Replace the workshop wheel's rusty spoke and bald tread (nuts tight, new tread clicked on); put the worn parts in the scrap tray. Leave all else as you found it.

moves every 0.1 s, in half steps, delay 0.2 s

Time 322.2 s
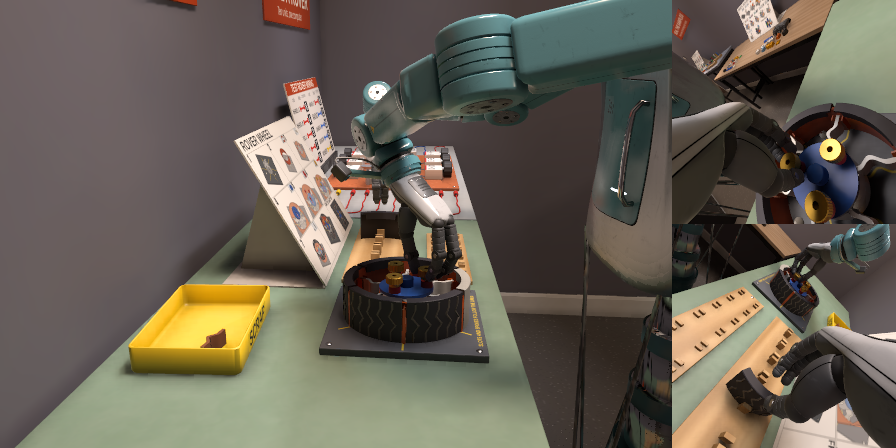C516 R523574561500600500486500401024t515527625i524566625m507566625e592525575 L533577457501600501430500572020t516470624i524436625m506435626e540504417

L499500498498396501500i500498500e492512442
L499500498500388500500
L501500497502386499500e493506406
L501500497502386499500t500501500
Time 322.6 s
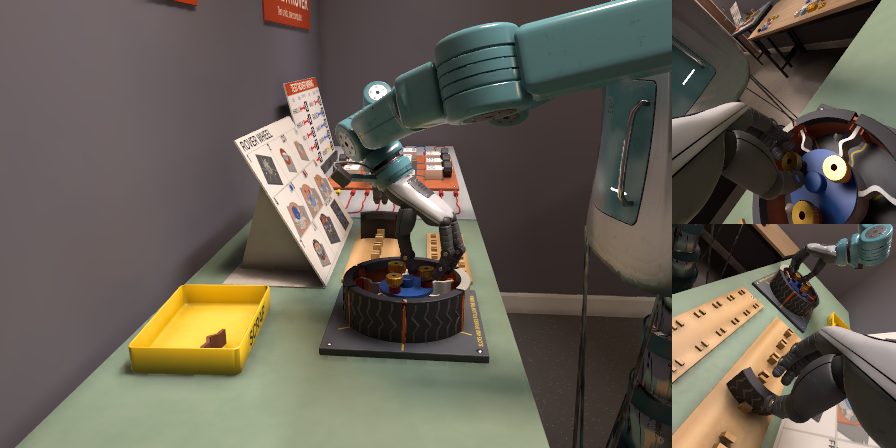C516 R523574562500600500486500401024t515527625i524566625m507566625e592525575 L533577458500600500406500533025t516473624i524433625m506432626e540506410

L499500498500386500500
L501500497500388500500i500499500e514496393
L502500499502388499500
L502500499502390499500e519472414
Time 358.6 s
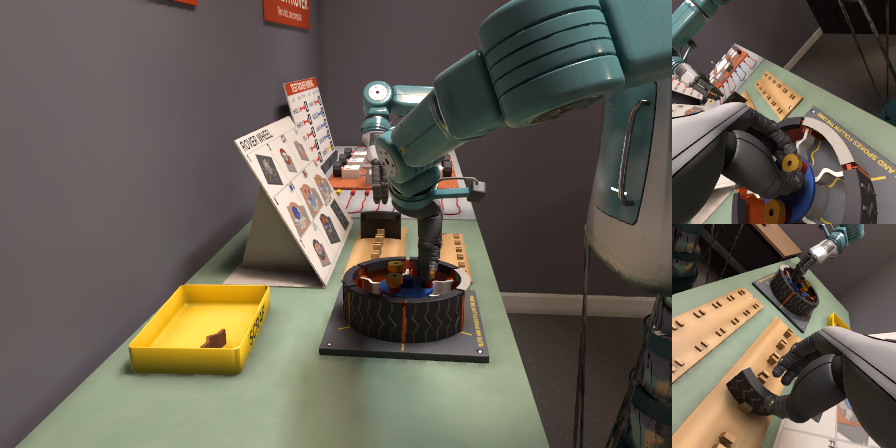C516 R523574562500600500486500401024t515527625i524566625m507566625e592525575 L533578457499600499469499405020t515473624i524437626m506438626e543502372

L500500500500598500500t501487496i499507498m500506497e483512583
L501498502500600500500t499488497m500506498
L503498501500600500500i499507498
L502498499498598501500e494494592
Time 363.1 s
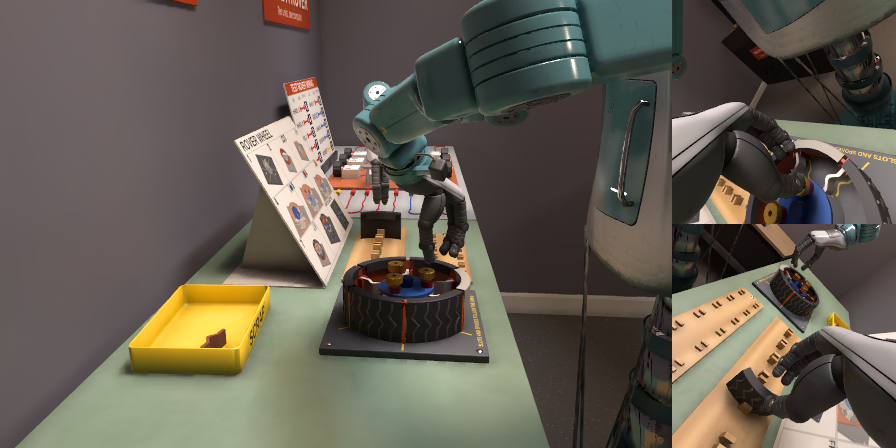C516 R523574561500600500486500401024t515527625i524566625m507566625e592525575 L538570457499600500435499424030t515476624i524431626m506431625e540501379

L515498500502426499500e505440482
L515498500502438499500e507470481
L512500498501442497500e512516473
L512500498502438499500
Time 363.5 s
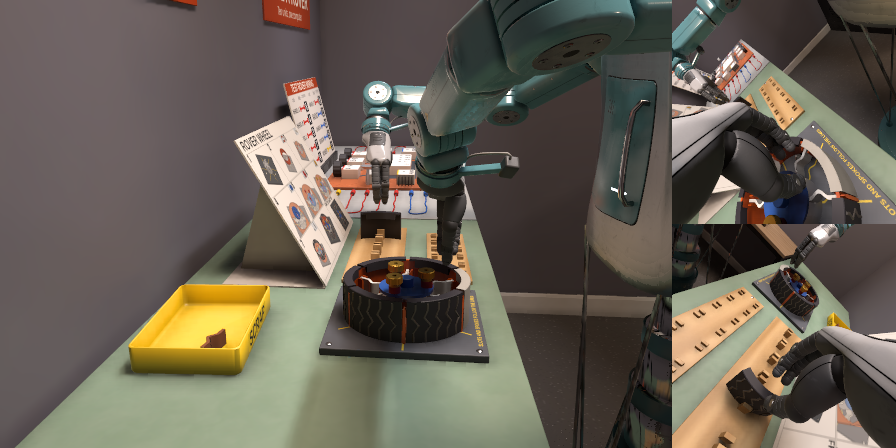C516 R523574562500600500486500401024t515527625i524566625m507566625e592525575 L541570456499600499487499401030t515476624i524431626m506431625e543491370

L512502498500428500500
L510502499500420500500
L510502499501412502500
L510502499501406502500e501570535
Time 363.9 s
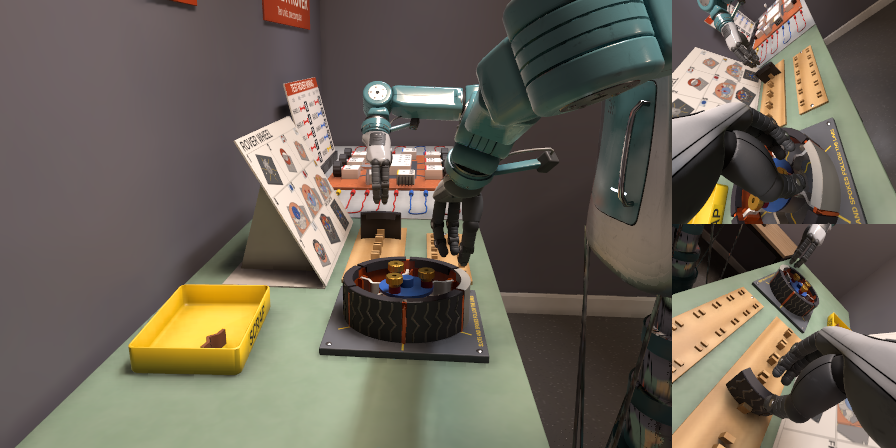C516 R523574561500600500487500401024t515527625i524566625m507566625e592525575 L544571456500600499534499406030t515476624i524431626m506431625e546499364

L513502500501404502500e494566559
L511506501501408502500e493566576
L509514501499412503500e497566581
L506516500498430501500e502554571
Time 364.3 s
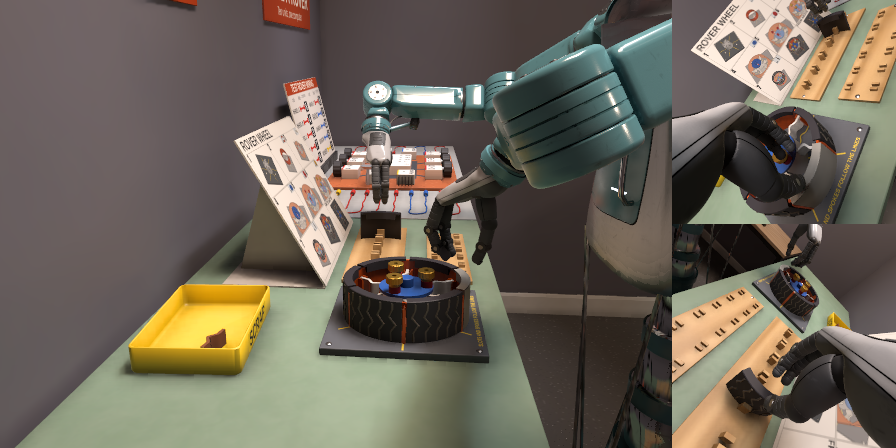C516 R523574561500600500486500401024t515527625i524566625m507566625e592525575 L546571456501600500585500448030t515476624i524431626m506431625e547513370

L504508499498462501500
L502504499498488501500
hold
hold
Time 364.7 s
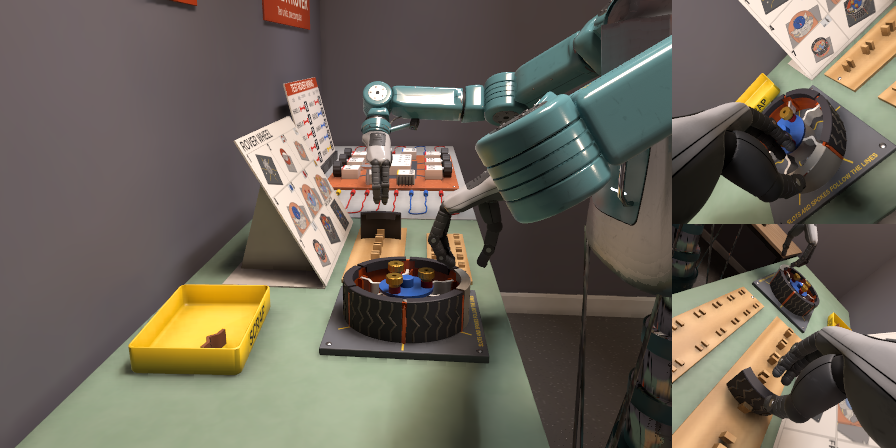C516 R523574562500600500487500401024t515527625i524566625m507566625e592525575 L547573456500600500599500486030t515476624i524431626m506431625e547524382

L500512500t500499500i500503500m500502500
L499524498t501498500m500501500
L499530498t501493499i499504499m500503499
L500528500t500499500i500501500m500501500
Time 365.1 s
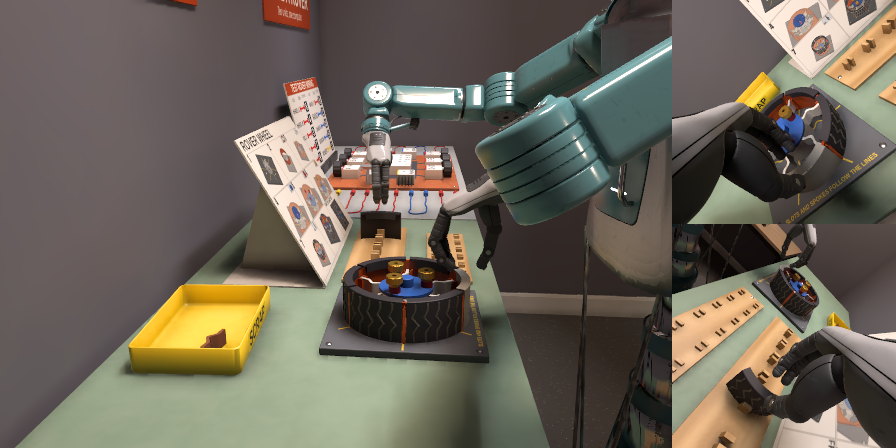C516 R523574562500600500486500401024t515527625i524566625m507566625e592525575 L547575456500600500599500486029t515475624i524432626m506431625e547525383

L502528499t500496499i499503499m500503499
L502524499t500501500i500499500m500501500
L499516498t500497500i500501500
Lt500493498i500503499m500503499
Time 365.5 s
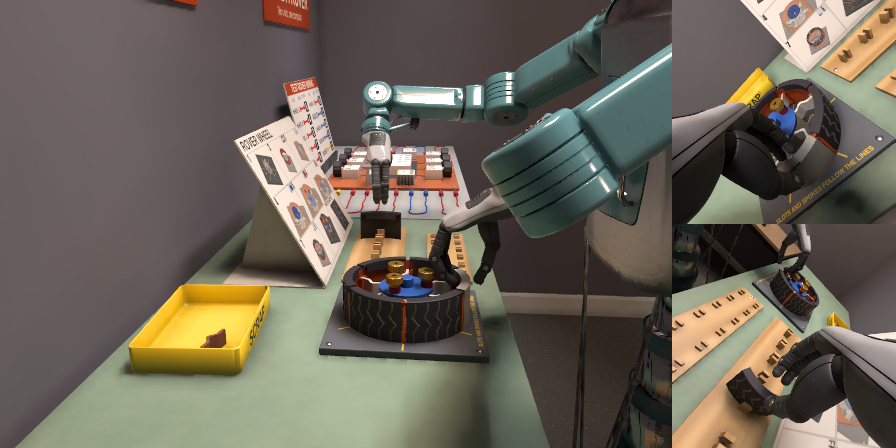C516 R523574561500600500486500401024t515527625i524566625m507566625e592525575 L547581455500600500599500485022t515471624i523435625m506434624e549528382

Lt500501501i500499500m500499501
hold
hold
Lt500497500i500503500m500504500
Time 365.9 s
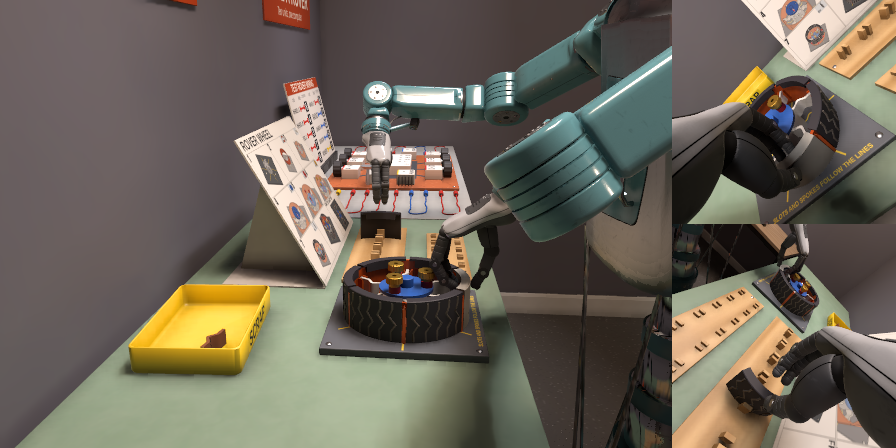C516 R523574561500600500486500401024t515527625i524566625m507566625e592525575 L547582455500600500599500485019t515469624i524436625m506435625e549528382

Lt500495500m500505500
Lt500495500i500504500m500505500
Lt500496500i500504500m500505500
Lt500496500i500504500m500505500
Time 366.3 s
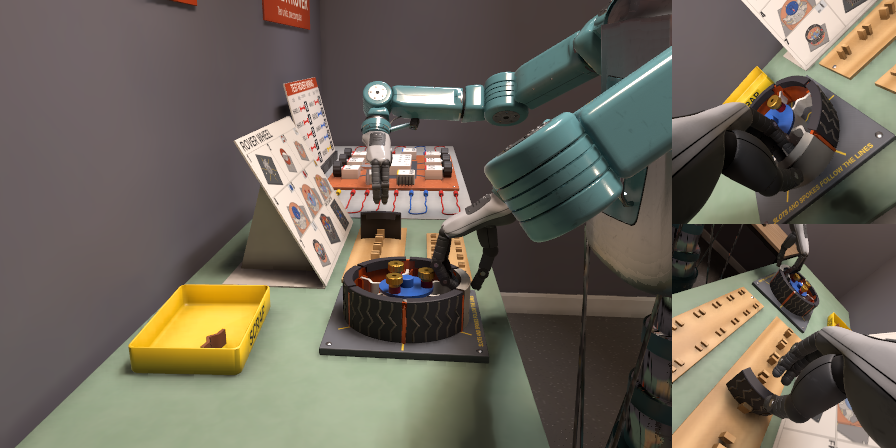C516 R523574561500600500486500401024t515527625i524566625m507566625e592525575 L547582455500600500599500485015t515468624i524437625m506438625e549528382

Lt499500500i500504500m500503500
Li500504500m500500499
Lt501486496i499505499m500507497
Lt503473489i498510496m499513494
Lt505464482i497515493m499517491
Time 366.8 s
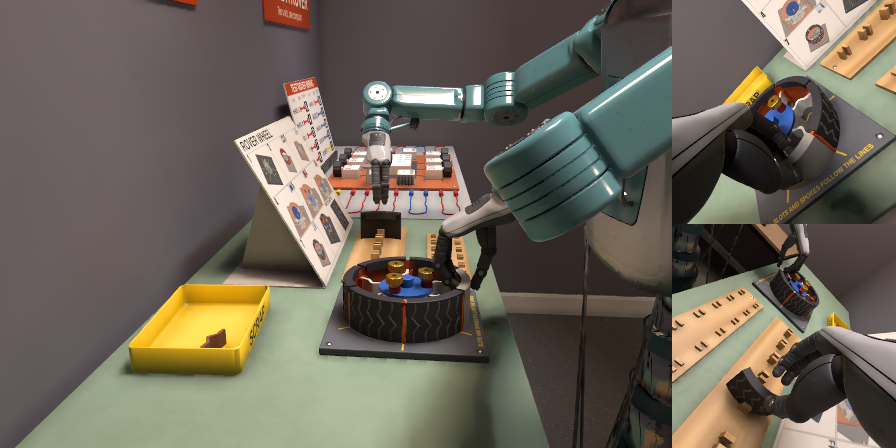C516 R523574561500600500486500401024t515527625i524566625m507566625e592525575 L547582455500600500599500485011t515467625i524441626m506441625e549528382

L500496500
L500492500i497516493m498518491
L501486502500498500500t504466483
L501484502
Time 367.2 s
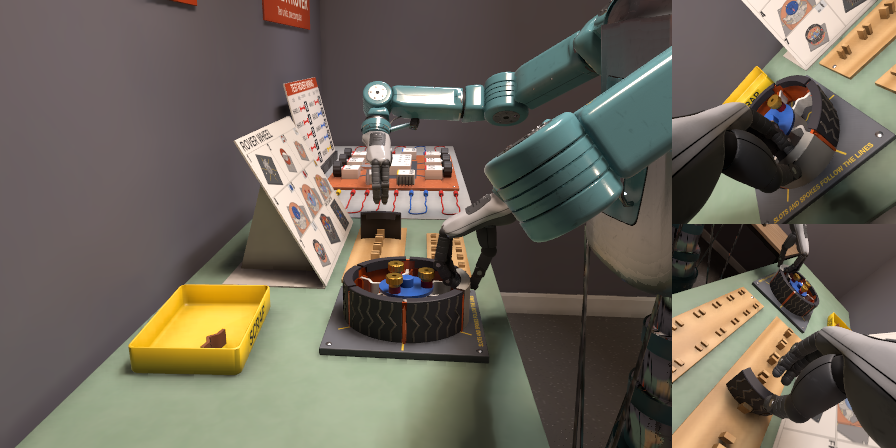C516 R523574561500600500486500401024t515527625i524566625m507566625e592525575 L547582455500600500599500485007t516464624i523441625m509442625e549528382

L500480500
L502482499e492486502
L504472499
L504458499
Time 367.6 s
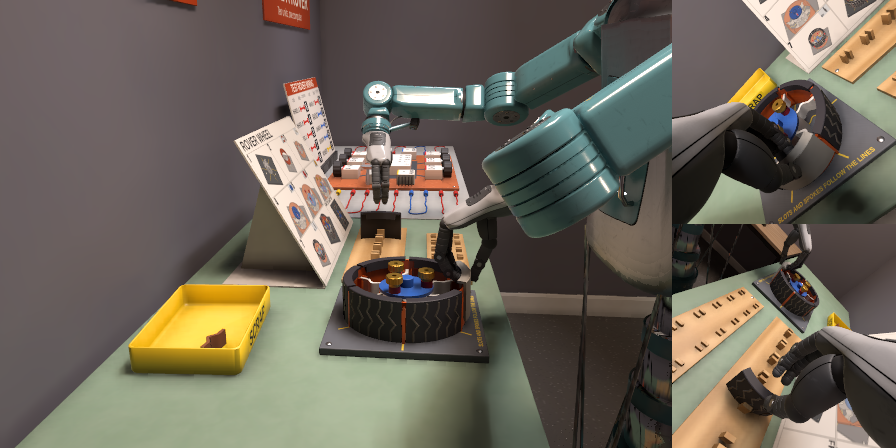C516 R523574561500600500486500401024t515527625i524566625m507566625e592525575 L547578455500600500599500486007t516464624i523441625m508442625e549527382

L502450499
L500446500
L482446502
L447448504e482458491
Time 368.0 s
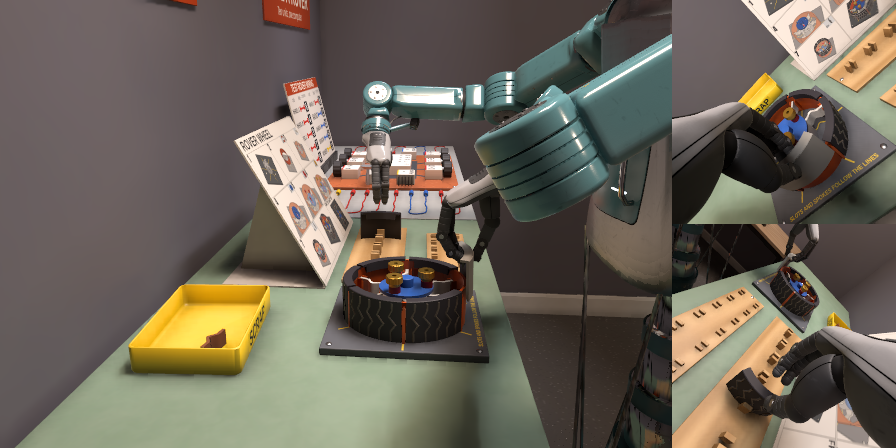C516 R523574561500600500486500401024t515527625i524566625m507566625e592525575 L548569455500600500599500486007t516464624i523441625m508442625e547524383

L413460505e483454480
L391480506e491462478
L382494506e495472483
L378498506e496478493
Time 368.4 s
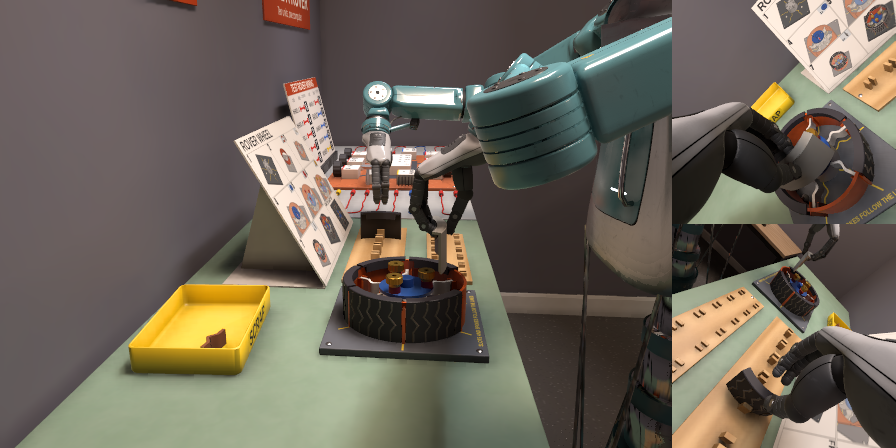C516 R523574561500600500486500401024t515527625i524566625m507566625e592525575 L535560456500600499599500486007t516464624i523441625m508442625e544516382

L378500506e494486502
L376500506e492484513
L378500506e489486525
L378500506e490486533
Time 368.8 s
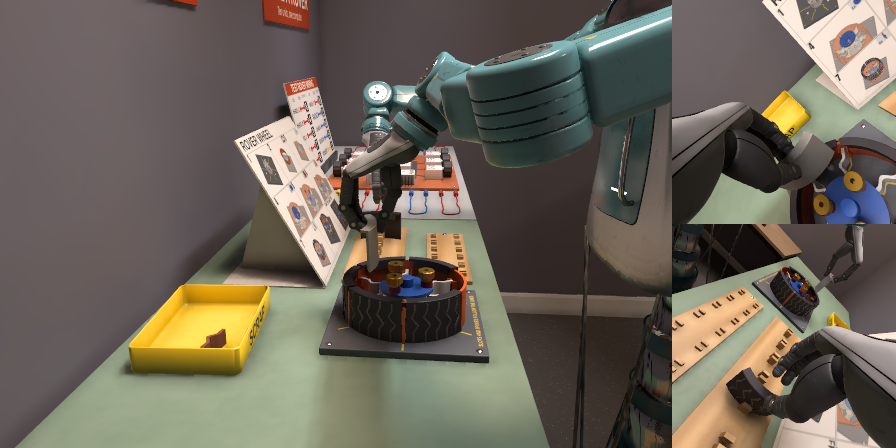C516 R523574561500600500486500401024t515527625i524566625m507566625e592525575 L510560457501600499599499486007t516464624i523441625m508442625e543511380

L378502507e489488544
L377502508501498502500
L382512506
L393532507
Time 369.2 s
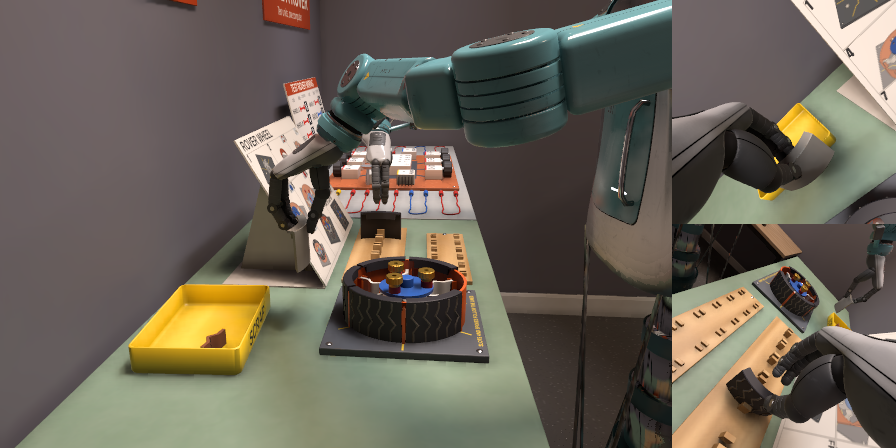C516 R523574561500600500486500401024t515527625i524566625m507566625e592525575 L481560459501600499599499487007t516464624i523441625m508442625e539508391

L420550505
L456556501
L484546501
hold
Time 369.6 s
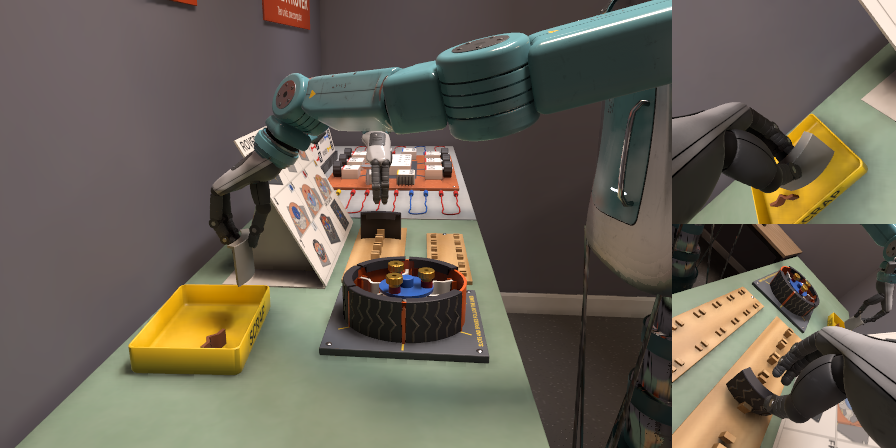C516 R523574562500600500486500401024t515527625i524566625m507566625e592525575 L464567459502600499599498487007t516464624i523441625m508442625e539509404

L500508500
hold
hold
R499514498 L500520500t503467484m497518490
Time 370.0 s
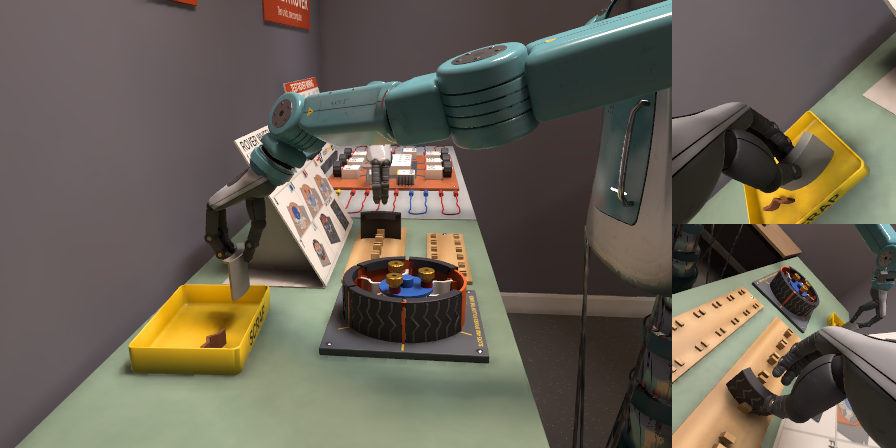C516 R523574561500600500486500401024t515527625i524566625m507566625e592525575 L463571459500600499599499487007t516464624i523441625m508442625e540511407

R499528496 L500540500
R499534496502500499500 L501548502
R499530498 L501546502m495519489
R500528500 L500538500501500502500
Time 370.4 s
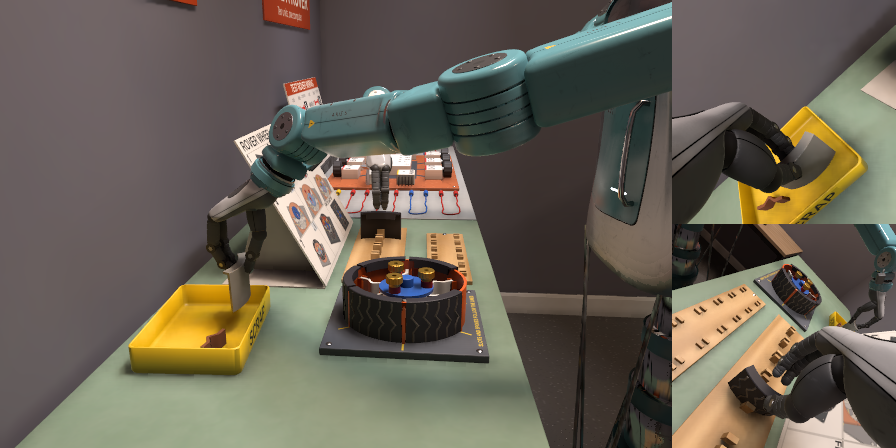C516 R523577561500600500486500401024t515527625i524566625m507566625e591526574 L463577459500600499599500487007t516464624i523442625m510442625e541513409

R500524500 L500530500m497518490
R500514500 L500516500m501515492
hold
hold
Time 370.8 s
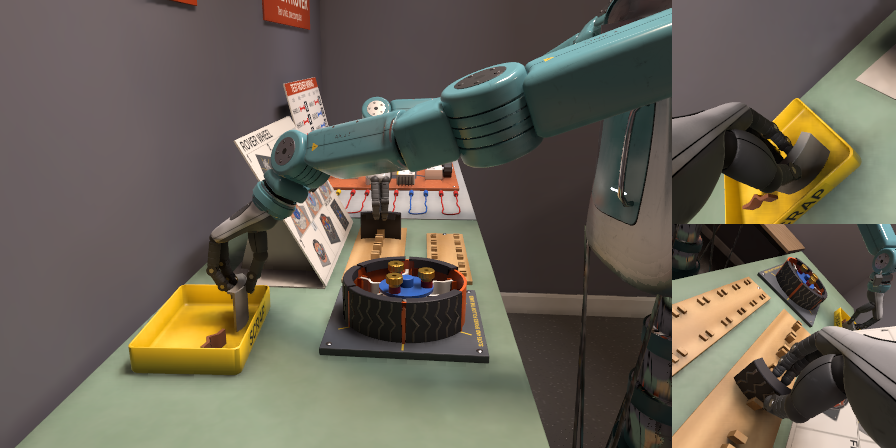C516 R523583561500600500487500401024t515527625i524566625m507566625e591528573 L463584459500600500599500487007t516464624i522441625m503443625e543517413

hold
Rt500507500i500495500m500496500 Lt501482494i500509497m501508497
Lt500501500i499500500m500501500
Rt500506500i500495500m500495500 Li500499500m499499500
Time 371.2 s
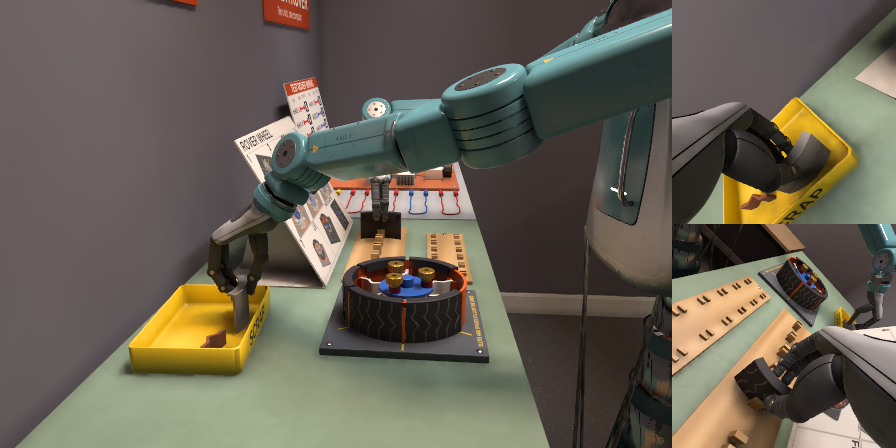C516 R523583561500600500487500401022t515529625i524565625m507565625e591528573 L463584459500600500599500487008t516464624i523441625m504443625e543517413

Rt500506500i500495500m500495500 Lt500501499i499498500m499499499
Rt500505500i500495500m500495500 Lt500501500i500498500m499498500
Rt500501499i500498500m499500500 Lt500502500i500497500m500497500
Rt502514494i499494497m499495497 Lt500509500i501491500m501491500
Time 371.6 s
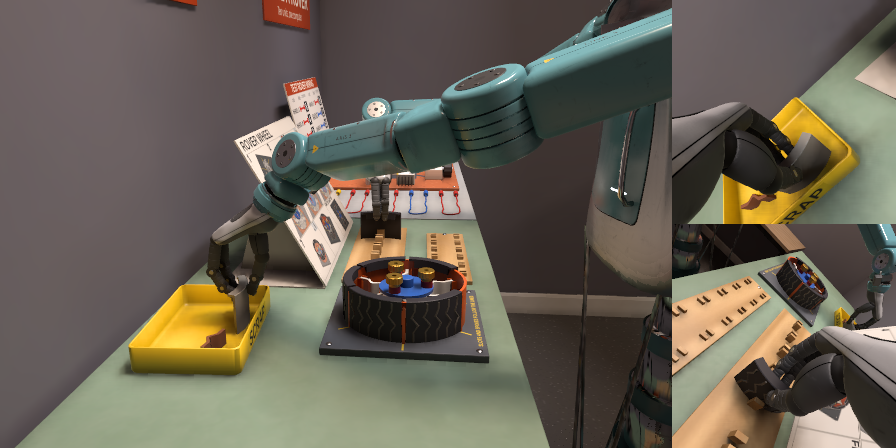C516 R523583561500600500486500401011t515534625i524560626m507560625e591528573 L463584459500600500599500487012t515467624i522439625m503441625e543517413

R500502500t503527488i498488495m499489494 Lm502491500
Rt505536482i497483492m499484491 Lt500506500i501495500m502493500
Rt505534484m499484492 Li501499500m502497500
Rt505533484
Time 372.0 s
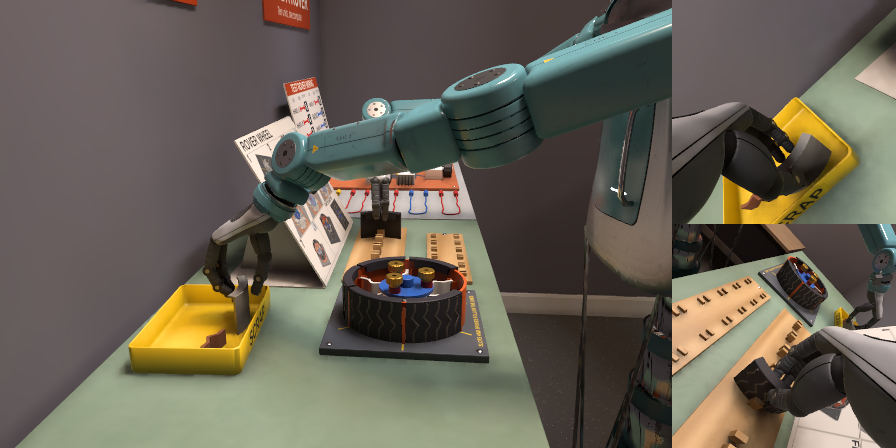C516 R523583561500600500486500401008t515537624i524559625m507560625e591528573 L463584459500600500599500487028t515475624i523431625m505433625e543517413

hold
R500490500
R500472500500502500500
R500450500500508500500
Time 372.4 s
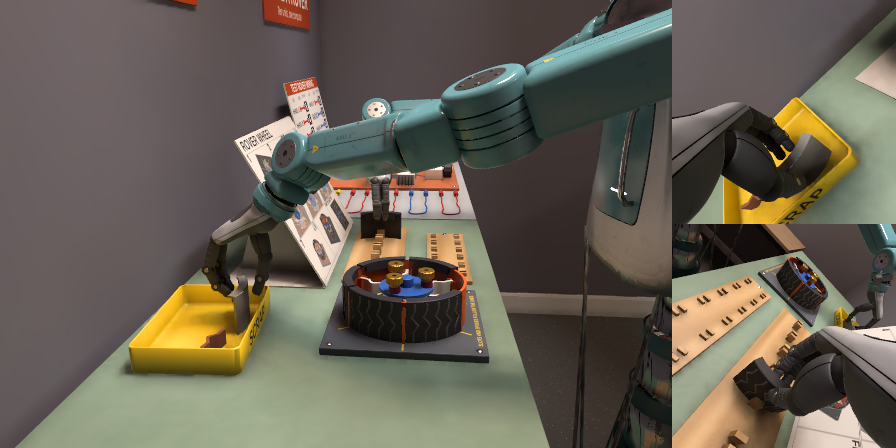C516 R523583561500600500486500401007t515537624i524559625m507560625e591528573 L463584459500600500599500487030t515476624i524431625m506431625e543517413

R500432500500516500500 L500498500
R504424480500528500500e536480533 L500490500
R513424448499540498500 L500474500
R522442413499546498500 L501454497500506500500e485476467
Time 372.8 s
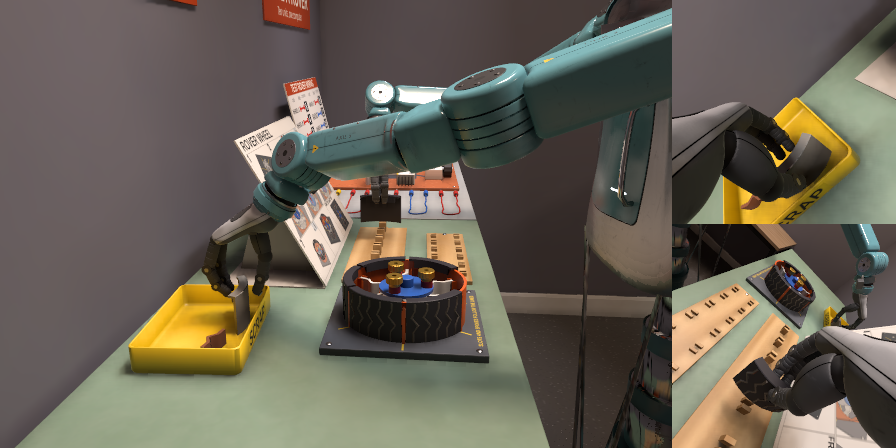C516 R523572560500600501478501402007t515537624i524559625m507560625e593526576 L463584459500600500599500487030t515476624i524431625m506431625e543517413

R527470388497548499500 L504436492500514500500
R528492378497546499500 L519434473499522498500
R529500380498546501500 L541442445501528497500
R527500382500546500500 L560456420502534499500
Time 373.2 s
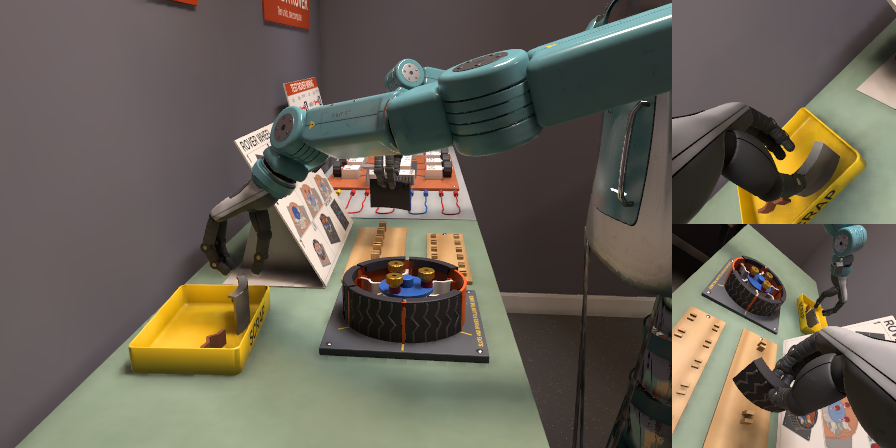C516 R528562541501600501448501415007t515537624i524559625m507560625e604525581 L464573459499600500598501480030t515476624i524431625m506431625e541513406

R528500378499546498500 L574474403500536500500
R529500375497546499500 L580488397499538498500e544486356
R529500375497548499500 L582494394499538498500
R529498375500550500500 L582494394501538497500
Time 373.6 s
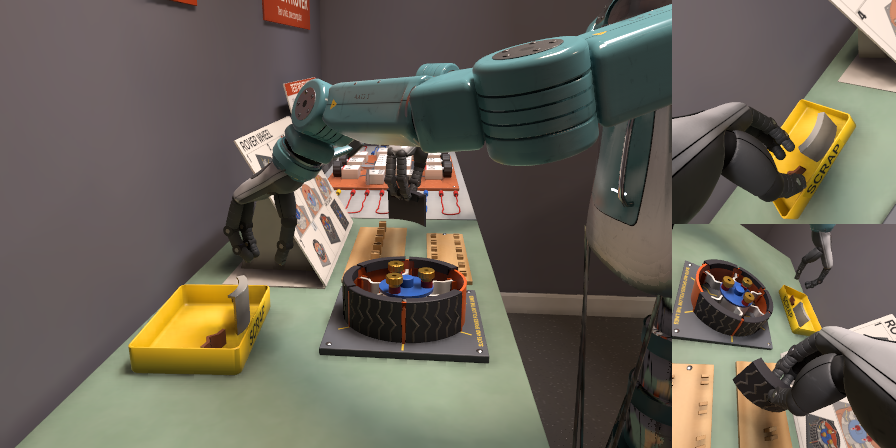C516 R534562516502600501423502436007t515537624i524558625m507560625e604530578 L477565441499600500591501458030t515476624i524431625m506431625e543510377

R527498376502550499500 L582496394501538496500
R527498376500550500500 L581494392499540498500
R529498375500548500500 L582494394499540498500
R528498386502544499500 L574494403501536497500
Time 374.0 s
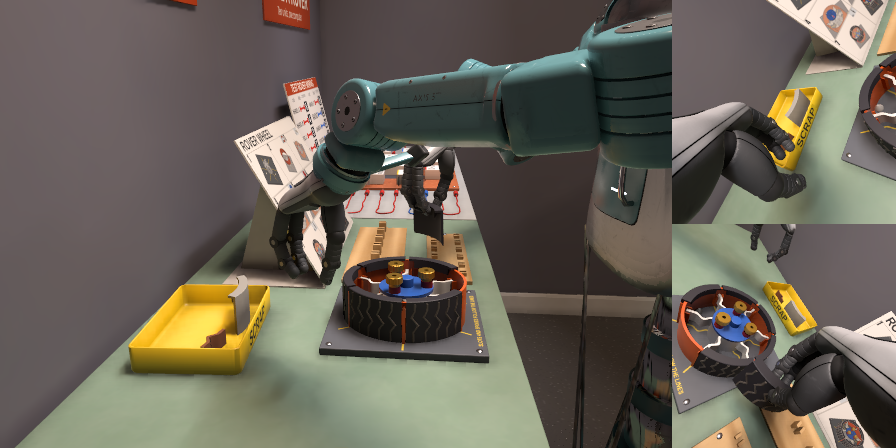C516 R541562487503600500404503472007t515537624i524558625m507560625e591546553 L496564417499600500573500432030t515476624i524431625m506431625e561505346

R521498414502534499500e461508397 L556496425501526497500
R513500437500524500500e454480441 L541498445499520498500
R510502446500518500500e419434478 L534498455499518498500
R511502448499518498500e401404486 L532498456499516498500
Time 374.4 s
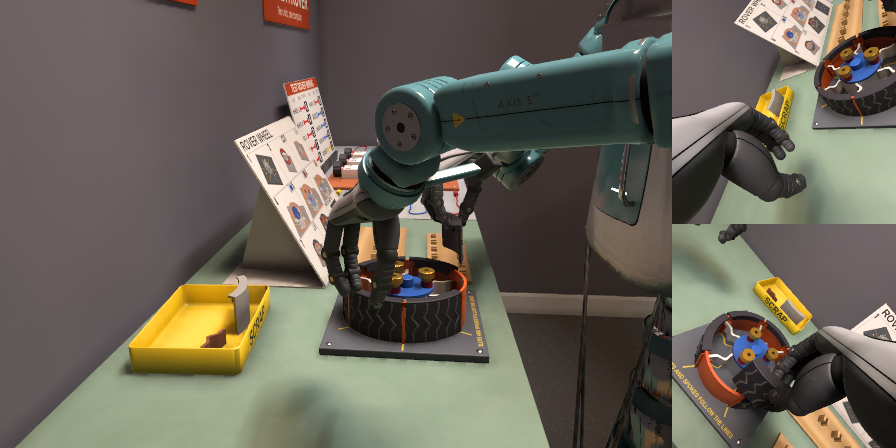C516 R546562467503600499400503497007t515537624i524558625m507560625e582549531 L509563400499600500558500418030t515476624i524431625m506431625e575501334

R510510453501522497500e422416473 L535498451499516498500
R511520456501520497500e455448458 L539498450500516500500
R509518470499514498500e479476469 L527498466500512500500
L510498486
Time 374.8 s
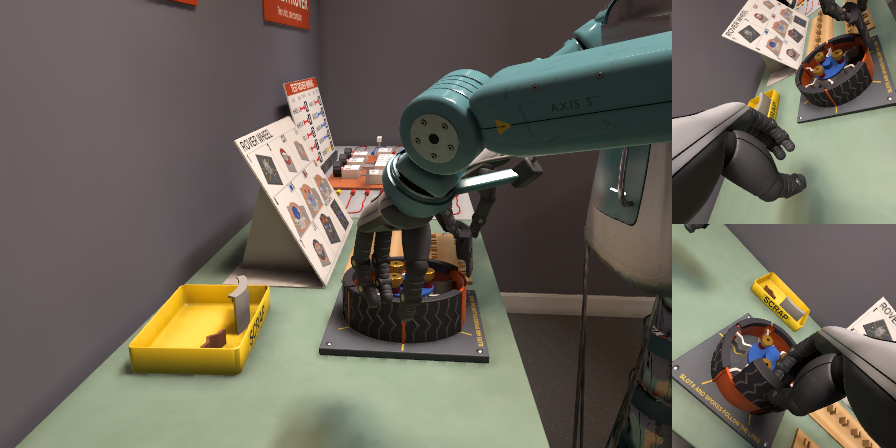C516 R548564457503600500401503512007t515537624i524558625m507560625e566533524 L517562390500600500547500412030t515476624i524431625m506431625e584498330

hold
L500500500
hold
hold
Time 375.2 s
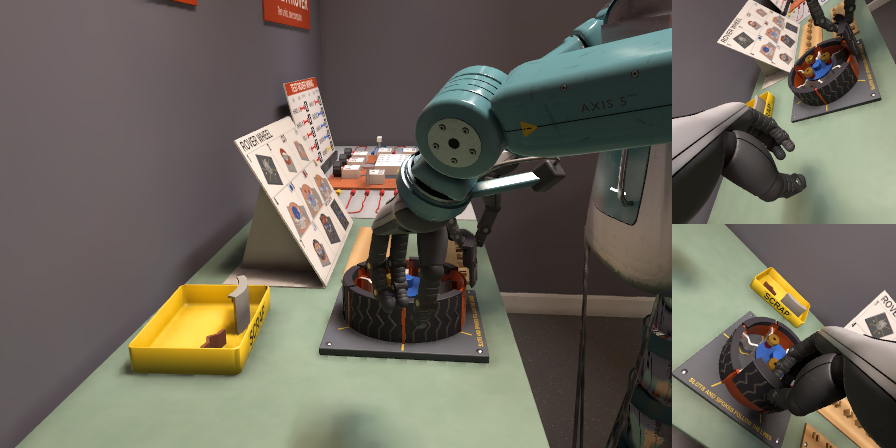C516 R548565455504600500401504514007t515537624i524558625m507560625e565532523 L518562389500600500545500411030t515476624i524431625m506431625e585497329

R498510501501506504500e497496497
R498520501501510508500e496494495
R498528501500508506500e499500498
R498534501t506533483m498484492
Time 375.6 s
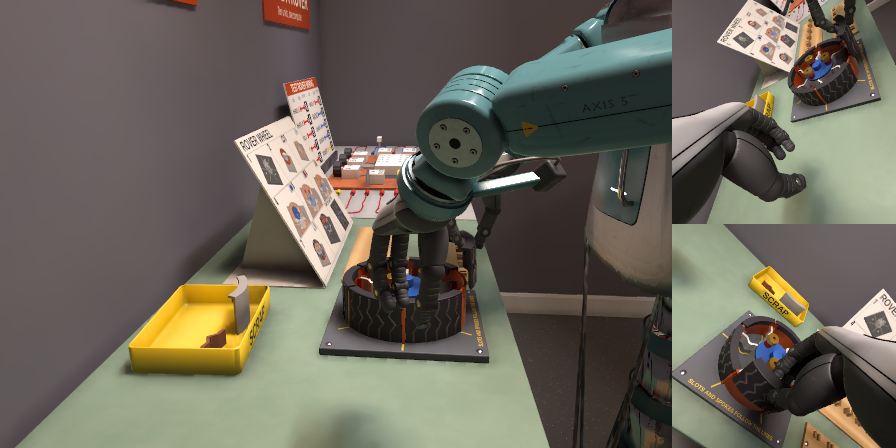C516 R548567455502600500401502517007t515537624i524558625m507560625e565532523 L518562389500600500545500411030t515476624i524431625m506431625e585497329

R496536501
R496532501
R492528502
R490524501501500502500
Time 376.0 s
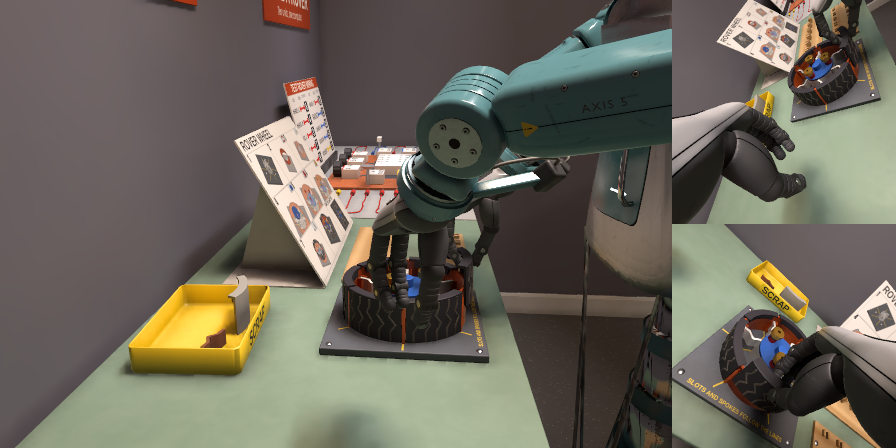C516 R547574455500600500402500519007t515537624i524559625m507560625e566534523 L518562389500600500545500411030t515476624i524431625m506431625e585497329

R492516501
R494510500
R496510501501500502500
R498512501501500504500
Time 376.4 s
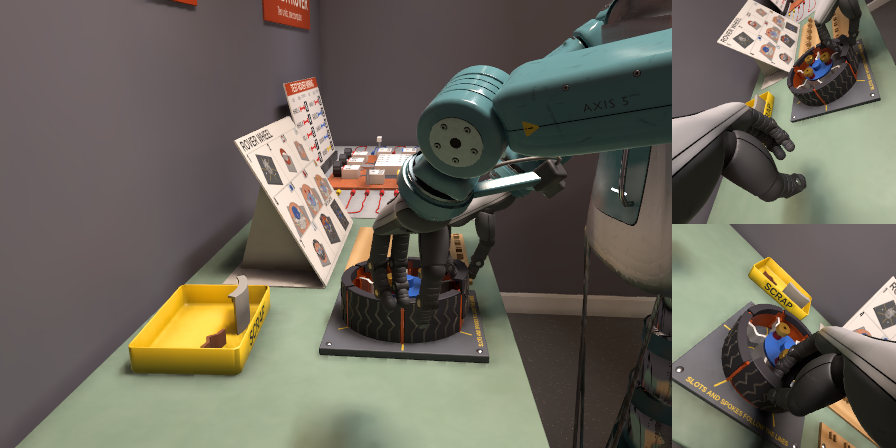C516 R546578455500600500402500519007t515537624i524558625m507559625e567535524 L518562389500600500545500411030t515476624i524431625m506431625e585497329

R500514500
R502512499499500504500
R504512501
R504510501
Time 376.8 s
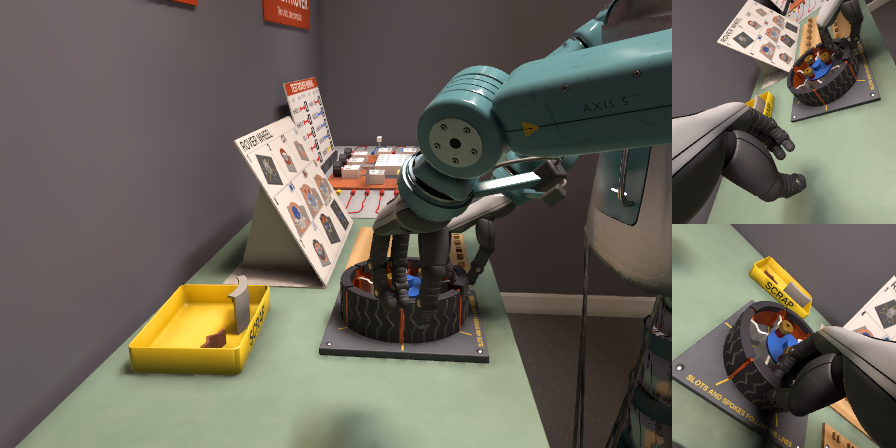C516 R546580455497600500402497519007t515537624i524558625m507559625e568536524 L518562389500600500545500411030t515476624i524431625m506431625e585497329

R502506499
hold
hold
R502510499t507537479i496481492m497481490
R502514499t508538478m497480489
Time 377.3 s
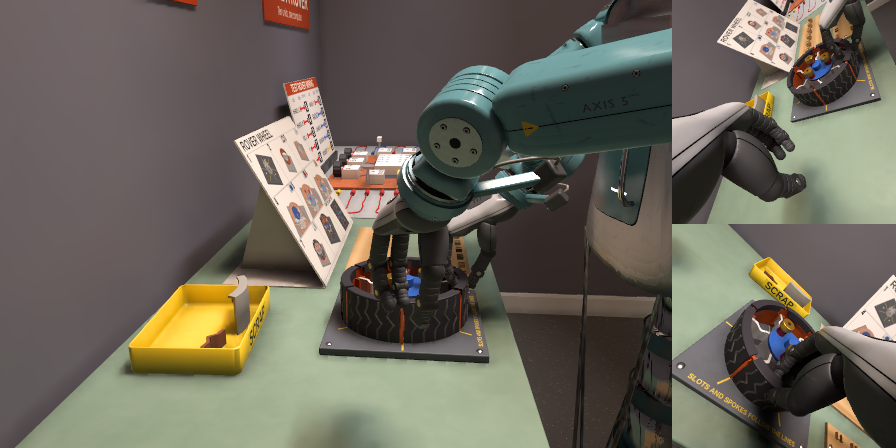C516 R547581455496600500402496519007t515537624i524559625m507560625e568536524 L518562389500600500545500411030t515476624i524431625m506431625e585497329

R502520499t508539478
R502524499
R502526499t505539478m495482491e502502499
R502524499501500497500
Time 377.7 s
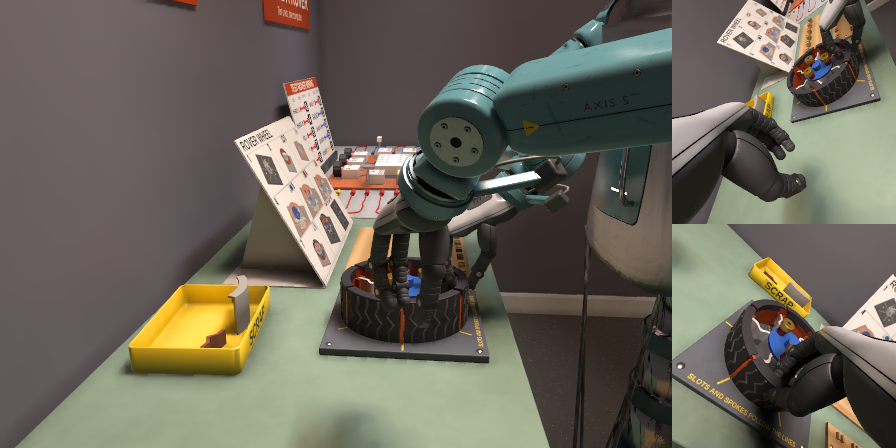C516 R547582456496600500402496519007t515537624i524558625m510559624e568536524 L518562389500600500545500411030t515476624i524431625m506431625e585497329

R502524499
R502526499
hold
R502524499
R502516499
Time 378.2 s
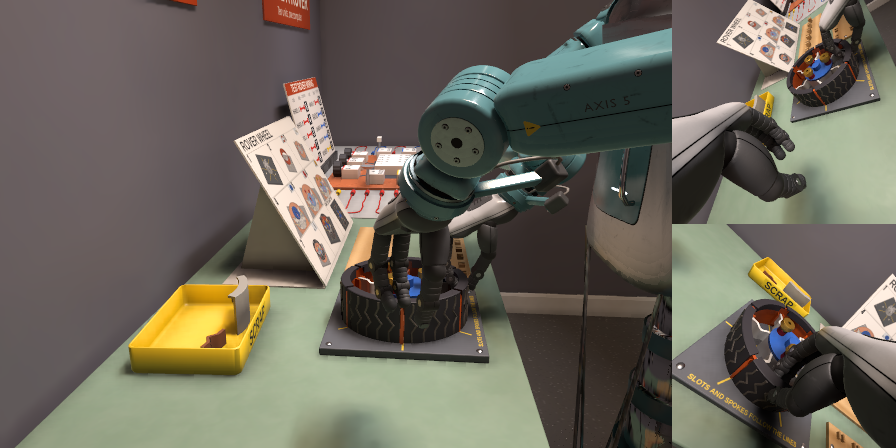C516 R547582455495600500402495520007t514537624i524558625m510559624e568536524 L518562389500600500545500411030t515476624i524431625m506431625e585497329

R502506499
R502500499
R502494499
R502490499
R502488499
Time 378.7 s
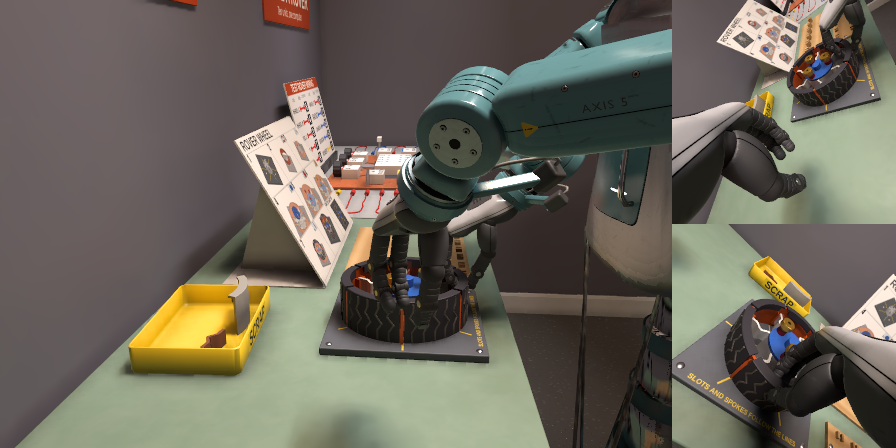C516 R547582456496600500402496520007t515537624i524559625m510560625e568536524 L518562389500600500545500411030t515476624i524431625m506431625e585497329

L500500500
R499492498
hold
hold
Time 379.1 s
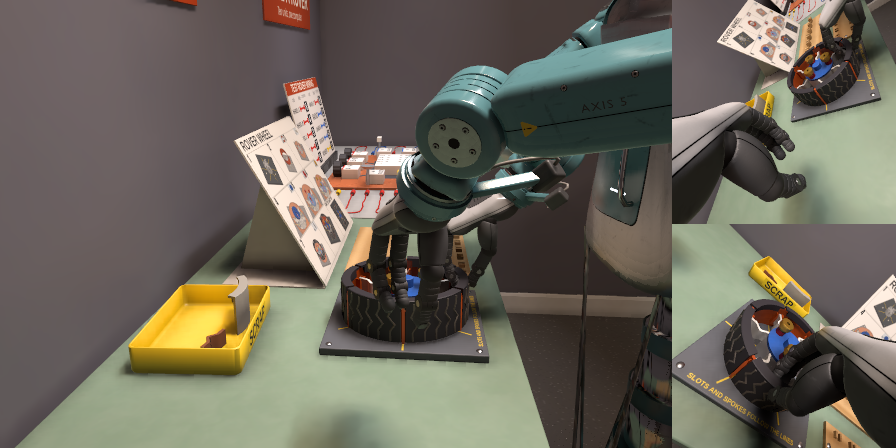C516 R547581456497600500402497519007t515537624i524559625m510560625e568536524 L518562389500600500545500411030t515476624i524431625m506431625e585497329

R499498498t502521491i498490496m497490495
R500502500t500501500i500500501m500499500
R500502500t500499500i500501500m500501500
R500502500t500499500i500502500m501502500
Rt500499499i500502499m500502499
R501498502i500503500m501503500
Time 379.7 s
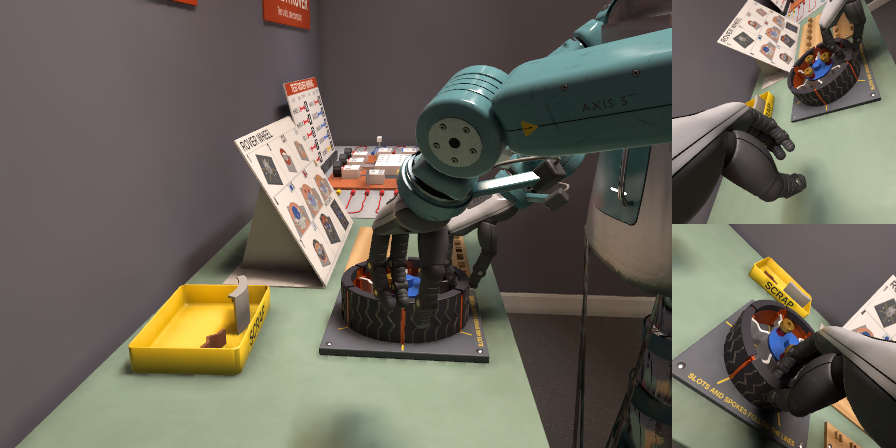C516 R547581455496600500402497519011t515534625i524560626m510561625e568536524 L518562389500600500545500411030t515476624i524431625m506431625e585497329

R501486502500498500500t500492499i500507500m500507500
R501474502500494500500t500492500i500506500m498505500
R501460502502488499500
R499450511501484497500t501498500m497500500e481468521
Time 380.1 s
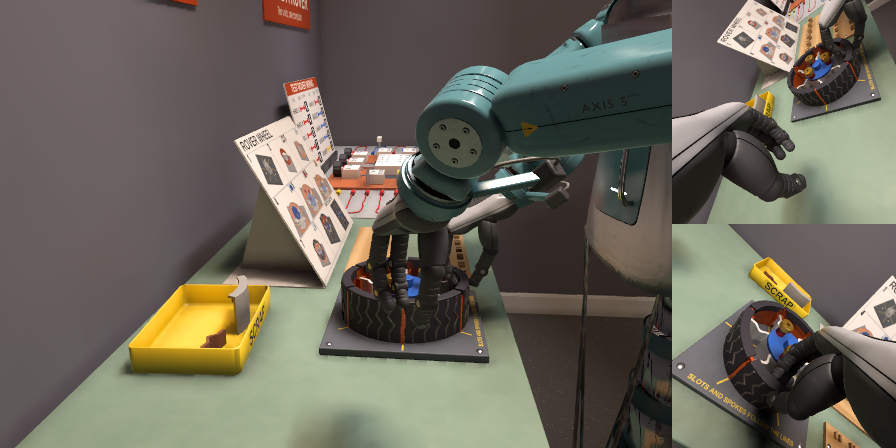C516 R547579456496600500402496518021t515530624i524565625m511566625e567535524 L518562389500600500545500411030t515476624i524431625m506431625e585497329

R493442538501476497500t501500500e480458557
R490442568501470497500i499500500e491452595
R486460595499464498500t500500501e512452630
R483478610499462498500e538450650
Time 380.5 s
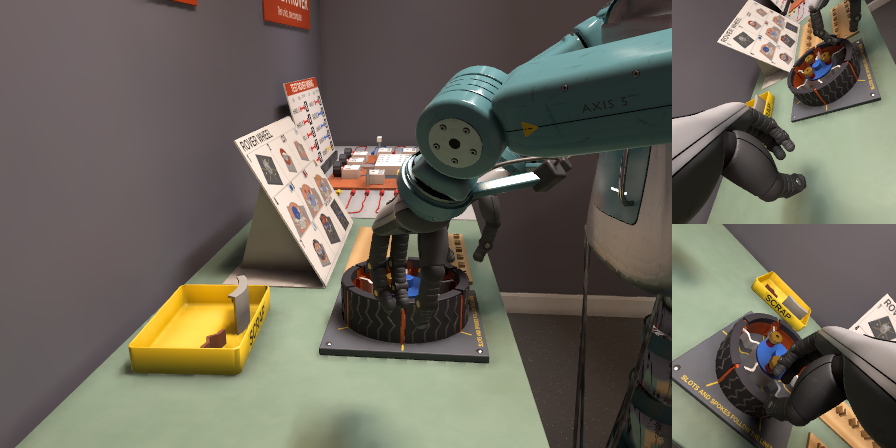C516 R546570459497600500400497507026t515526624i524567625m507567625e564529530 L518562389500600500545500411030t515476624i524431625m506431625e585497329

R483490617501464497500m499500500e560448653
R483492617501464497500e579442641
R484492612499464498500e591440626
R486492607499466498500
